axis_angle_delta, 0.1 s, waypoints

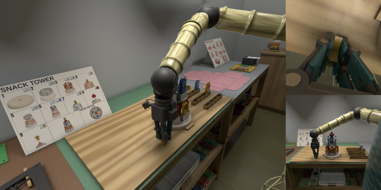R 747 -7 840, 0 0 -100, -59 -81 0, 11. Base. Camera 734 480 1246, 16 -89 -42, -99 -15 -5

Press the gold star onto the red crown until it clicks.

position: 0.1 0.1 3.8; rotation: 0.35 0.29 -0.89 0.4; gripper: 0.0
base: 0.0 0.0 0.0
